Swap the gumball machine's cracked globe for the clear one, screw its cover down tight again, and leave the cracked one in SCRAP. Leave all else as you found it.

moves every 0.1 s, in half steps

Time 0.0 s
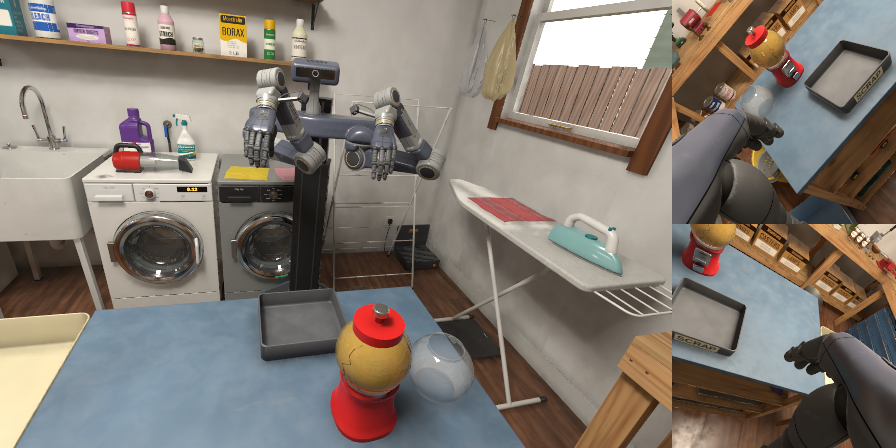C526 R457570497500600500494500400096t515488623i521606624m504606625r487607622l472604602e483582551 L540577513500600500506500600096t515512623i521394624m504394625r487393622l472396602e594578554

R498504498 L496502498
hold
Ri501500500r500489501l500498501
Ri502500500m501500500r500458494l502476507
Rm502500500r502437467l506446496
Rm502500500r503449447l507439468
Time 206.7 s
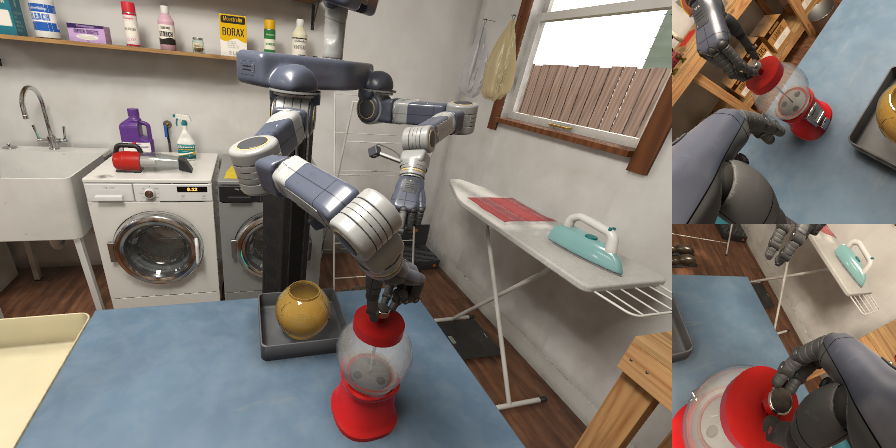C526 R531597368500600501564499577028t515525624i524568625m506568625r490540566l478539559e466547408 L546591432500600500524500597096t515513623i524394624m506394625r490460566l479461560e596530523

Rt500503500i500496500m500496500
R498500508500496500500t500503500i500501500m500496500
R496500509500496500500t500503500i500501500m500501500
R496502509t500508498i499494498m500496498r500500499
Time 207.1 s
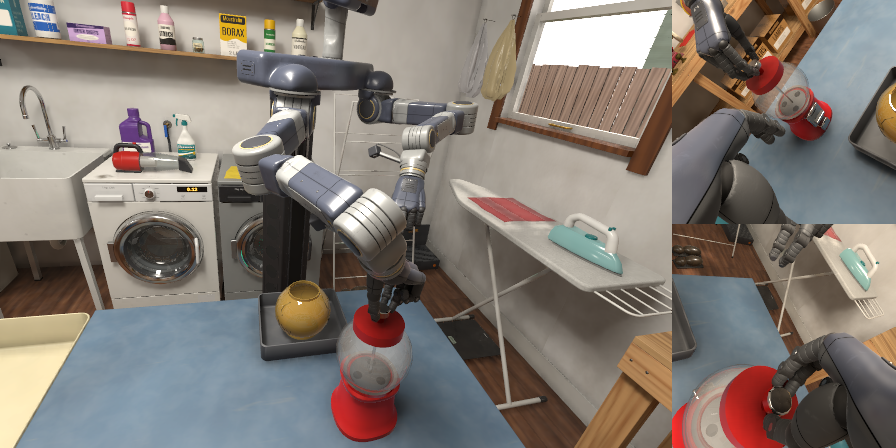C526 R531597368500600500562500579025t515527624i524568625m506567625r490540566l478539559e468547408 L546591432500600500524500597096t515513623i524394624m506394625r490460566l479461560e596530523

R496504509500502500500t501519494i499488497m500490496r500500497l501501498e549490497
R497504511500508500500
R498504508500514500500t502522493i498488497m499489496r500500497l501501497
R497506506500532500500t503523492i498488497m499488496r500500497
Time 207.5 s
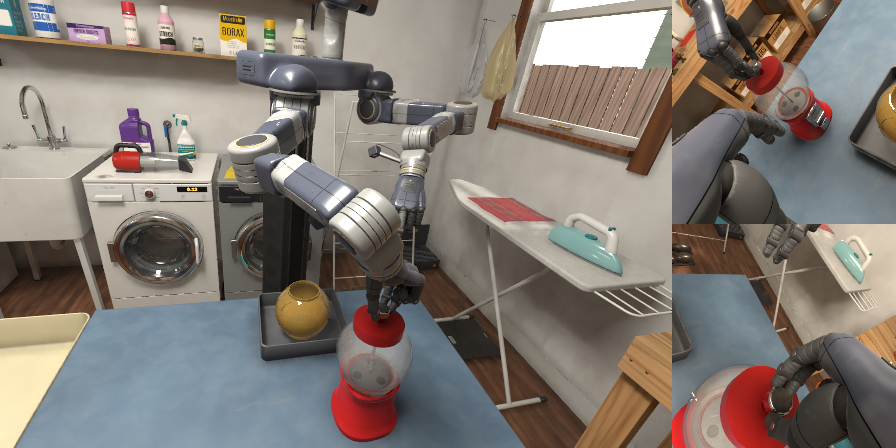C526 R531597368500600501568500573021t515529624i524566625m506565624r490540563l479540556e465546408 L546591432500600500524500597096t515513623i524394624m506394625r490460566l479461560e596530523

R497504506500558500500t504527490i498486496m499487495r500500497l500500498
R498506504500582500500t504530488i498485495m500486494r500500497l500500498e449522515
R499506503500600500500t505531487i497484495m500485494r500500497l500500498
R499504503497602499500l500501498e445506520
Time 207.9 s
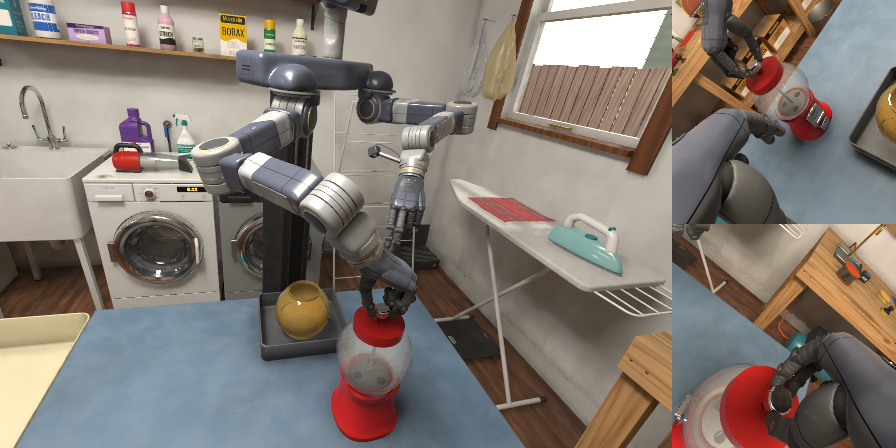C526 R531597368499600500599501517021t515529624i524565625m506564624r490540559l479540554e447551413 L545591432500600500524500597096t515513623i524394624m506394625r490460566l479461560e596530523

R499504503499598498500r500501497l500501498
R499504503499592498500
R502504503500582500500i498483494l500501498e497466495
R502504503500578500500e517474486
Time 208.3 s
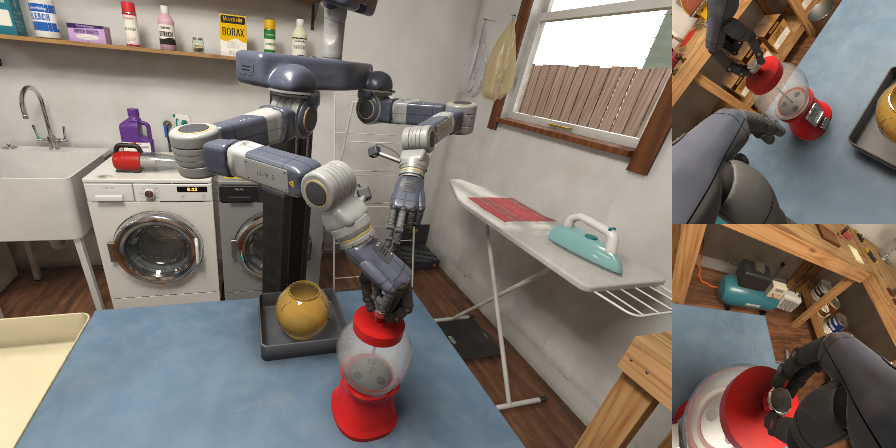C526 R531597368499600500588501453020t515529624i524565625m506563625r490541557l478542552e435546418 L546591432500600500524500597096t515513623i524394624m506394625r490460566l479461560e596530523

R501504502500576500500m500487494r500501499
R502506503500576500500
R502506503500576500500
R501504502499582498500t504532486i497485495r499502499e573494463
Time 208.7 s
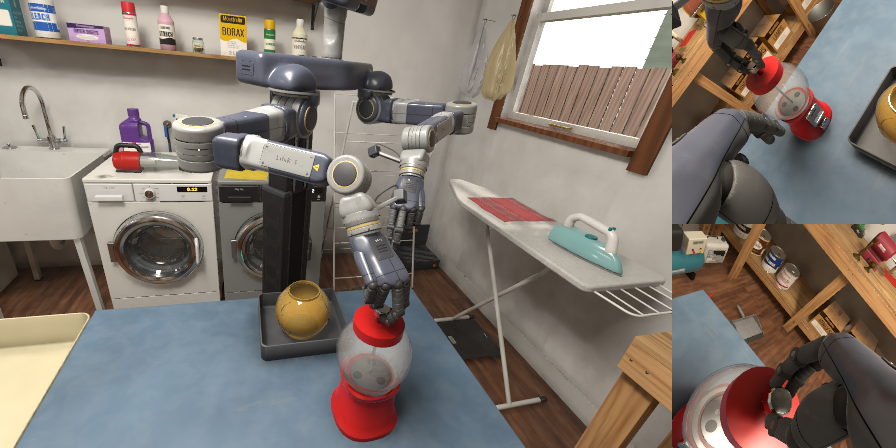C526 R531597368500600501548501412020t515528624i525564625m507563624r490542556l478542551e437543416 L546591432500600500524500597096t515513623i524394624m506394625r490460566l479461560e596530523

R501504502500592500500
R501504502498602501500e615504455
R503504501498608501500
R501504502500610500500t507533486e642510467
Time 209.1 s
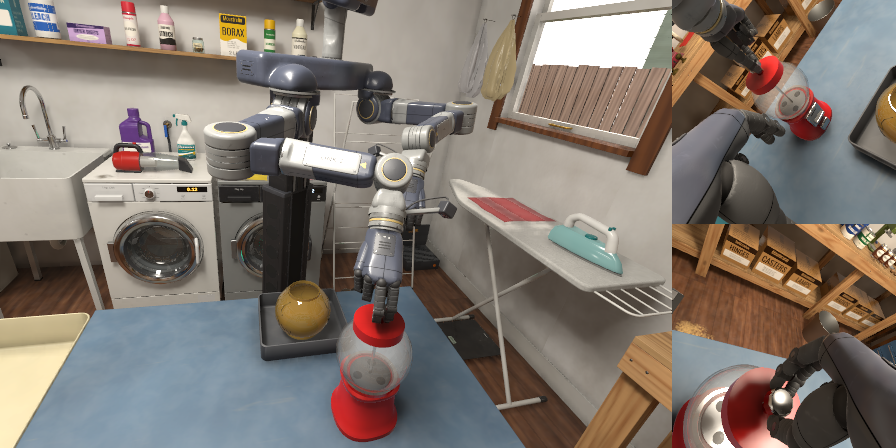C526 R531597368500600500474500404020t511528623i525563625m507564624r490543556l478542551e453542410 L546591432500600500524500597096t515513623i524394624m506394625r490460566l479461560e596530523

R500504500500610500500
R498504501499610503500
R498506504501612502500t512533487m499486494e641512500
R499506505501604502500e629488507
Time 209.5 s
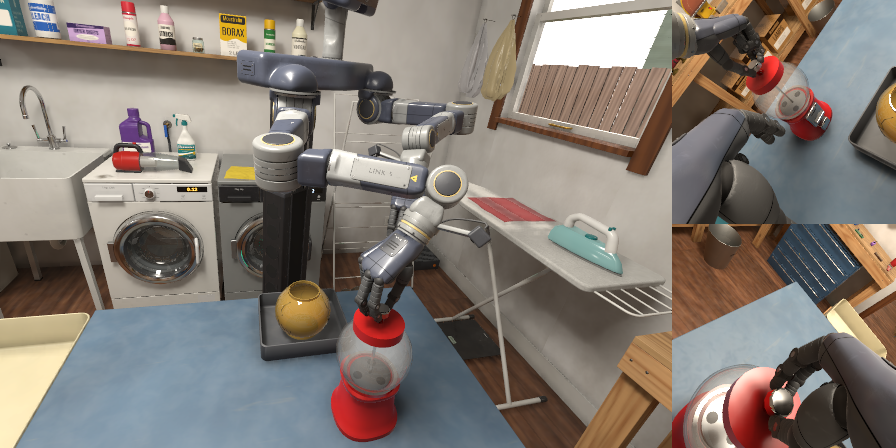C526 R531597368500600501411500454020t511529623i525563625m507564624r490543556l478542551e475545407 L546591432500600500524500597096t515513623i524394624m506394625r490460566l479461560e596530523

R497504506500588500500e613476509
R496504505500564500500e590480513
R498504504500532500500
Rt512533486
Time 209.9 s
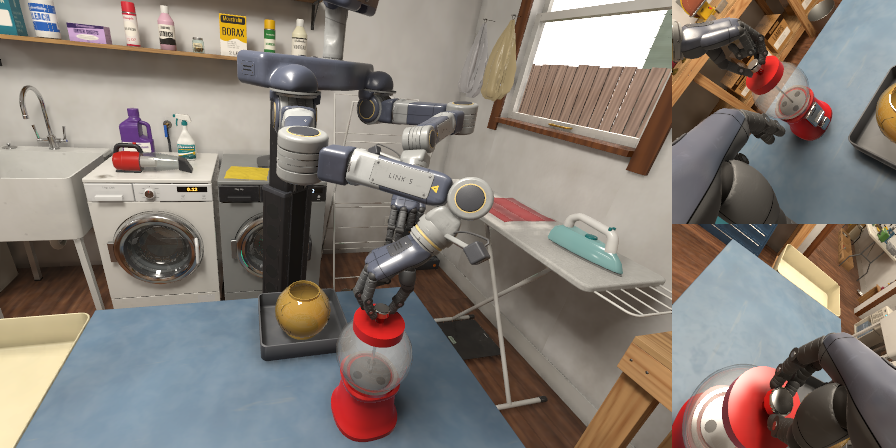C526 R531597368499600501401499490020t512529623i525564625m507564625r490543556l478542551e485540408 L546591432500600500524500597096t515513623i524394624m506394625r490460566l479461560e596530523

hold
hold
hold
R496502505500498500500t511529488i497486495m499486494
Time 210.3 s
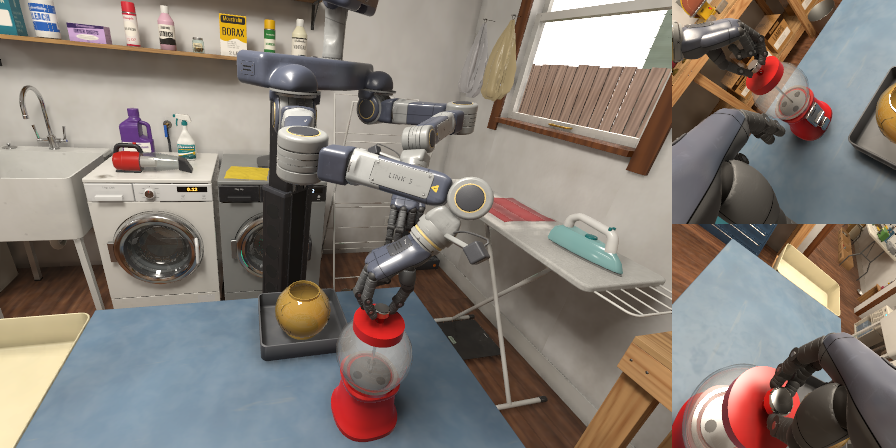C526 R531597369500600501401500490020t512529623i525564625m507564625r490543556l478542551e486540408 L546591432500600500524500597096t515513623i524394624m506394625r490460566l479461560e596530523

R496500505t506514496i498494498m499494498
Rt499500500i500501500m500501500
R498500504499498498500t500498500i500502500m500502500
R498500504499474498500t500497500i500503500m501503500
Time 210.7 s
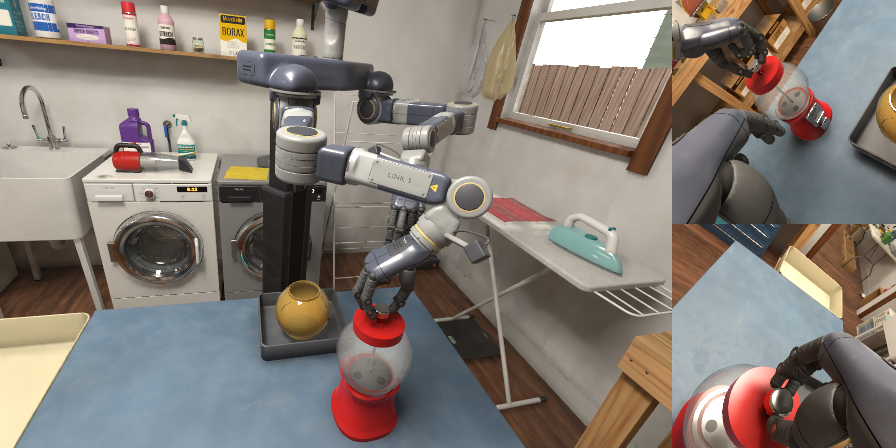C526 R531597368500600500401500485025t512526624i525566625m506567625r490543556l478542551e485540407 L546591432499600500524500597096t515513623i524394624m506394625r490460566l479461560e596530523

R498500504500446500500t501497500i500504500m500503500e507490500
R498500504500434500500t501494500i500505500m500505500r500499502l500499501
R499500505500438500500t502495500m500504500r500498506l501498505
R497500506500462500500t502498500i499502500r500499504l500499503
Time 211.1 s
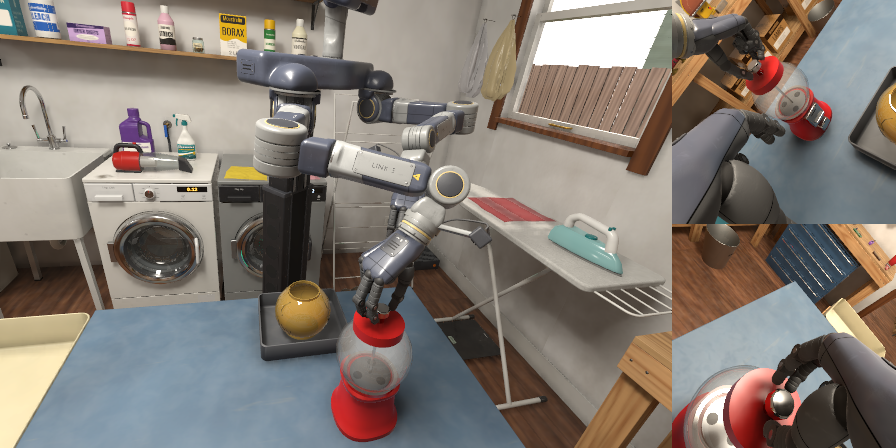C526 R531597368499600500417500444035t513521624i525571625m506572625r490542559l478540554e476538407 L546591432500600500524500597096t515513623i524394624m506394625r490460566l479461560e596530523

Rr500497504l501498505e531498501
Rr500498504l501499504
R500500504l501499504
hold
